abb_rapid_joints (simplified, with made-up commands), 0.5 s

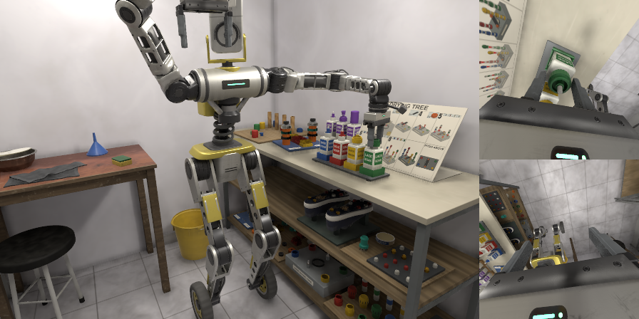R joints 158 28 -135 75 -37 105 -150, 407 -225 1291, 0 0 -100, 0 -100 0, 110. L joints 65 80 -68 97 -94 88 27, 396 449 923, -1 -1 -100, 18 -98 0, 50. Torso joints 411. Base. Camera 1184 -535 1231, -85 43 -30, 46 89 -4
T_ROB_R: MoveAbsJ [158.2,28.3,-134.8,74.8,-36.5,105.2,-150.2], v10, fine, tool0;
T_ROB_R: g_MoveTo 110.0;
T_ROB_L: MoveAbsJ [65.0,80.3,-67.7,97.4,-94.0,88.4,26.7], v10, fine, tool0;
T_ROB_L: g_MoveTo 49.9;
Set_torso [410.7];
Set_base [0.0,0.0,0.0];

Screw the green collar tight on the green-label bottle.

T_ROB_R: MoveAbsJ [158.2,28.3,-134.7,74.8,-36.5,105.2,-150.2], v10, fine, tool0;
T_ROB_L: MoveAbsJ [68.6,80.7,-72.0,97.7,-93.5,87.3,89.5], v40, fine, tool0;
